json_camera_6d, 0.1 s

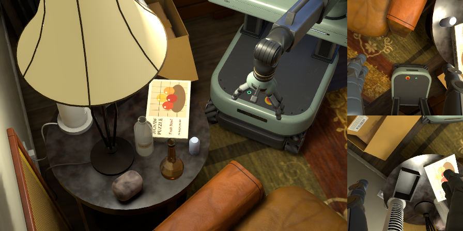R -148 -341 1963, 1 57 82, 90 36 -26, 126, tips 0 -75 146, 12 74 147, -12 74 147. L 258 -33 1778, 1 57 82, -90 -36 26, 126, tips 0 75 145, 12 -74 147, -12 -74 147. Camera 2279, -1 -57 -82
{"right": {"position": [-0.148, -0.341, 1.963], "rotation": [0.443, -0.736, 0.512, 0.897, 0.360, -0.258], "gripper": 0.126, "thumb": [0.000, -0.075, 0.146], "index": [0.012, 0.074, 0.147], "middle": [-0.012, 0.074, 0.147]}, "left": {"position": [0.258, -0.033, 1.778], "rotation": [-0.444, 0.736, -0.511, -0.896, -0.361, 0.259], "gripper": 0.126, "thumb": [0.000, 0.075, 0.145], "index": [0.012, -0.074, 0.147], "middle": [-0.012, -0.074, 0.147]}}

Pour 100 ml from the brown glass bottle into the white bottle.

{"right": {"position": [-0.148, -0.323, 1.986], "rotation": [0.443, -0.737, 0.511, 0.897, 0.360, -0.257], "gripper": 0.126, "thumb": [0.000, -0.075, 0.146], "index": [0.012, 0.074, 0.147], "middle": [-0.012, 0.074, 0.147]}, "left": {"position": [0.259, -0.017, 1.801], "rotation": [-0.444, 0.737, -0.510, -0.896, -0.361, 0.258], "gripper": 0.126, "thumb": [0.000, 0.075, 0.145], "index": [0.012, -0.074, 0.147], "middle": [-0.012, -0.074, 0.147]}}
